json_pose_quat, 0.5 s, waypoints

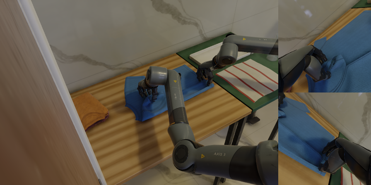R 671 -64 30, -4 0 -100, 100 1 -4, 37, tips 17 20 124, 26 73 125, 6 74 125, -15 74 121. L 726 226 32, -3 -1 -100, -100 1 3, 37, tips 17 -20 123, 26 -73 124, 6 -74 125, -15 -74 121. Base. Camera 21 593 766, 69 -30 -66, -47 -88 -10
{"right": {"position": [0.671, -0.064, 0.030], "rotation": [0.017, -0.704, -0.710, 0.014], "gripper": 0.037, "thumb": [0.017, 0.020, 0.124], "index": [0.026, 0.073, 0.125], "middle": [0.006, 0.074, 0.125], "ring": [-0.015, 0.074, 0.121]}, "left": {"position": [0.726, 0.226, 0.032], "rotation": [0.015, 0.705, -0.709, -0.009], "gripper": 0.037, "thumb": [0.017, -0.020, 0.123], "index": [0.026, -0.073, 0.124], "middle": [0.006, -0.074, 0.125], "ring": [-0.015, -0.074, 0.121]}, "base": [0.000, 0.000, 0.000]}

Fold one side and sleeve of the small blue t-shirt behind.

{"right": {"position": [0.681, -0.064, 0.051], "rotation": [0.000, -0.707, -0.707, 0.001], "index": [0.026, 0.074, 0.125], "middle": [0.006, 0.073, 0.124], "ring": [-0.015, 0.073, 0.121]}, "left": {"position": [0.764, 0.226, 0.036], "rotation": [-0.048, 0.702, -0.708, 0.058], "thumb": [0.017, -0.019, 0.123], "middle": [0.006, -0.073, 0.124]}}
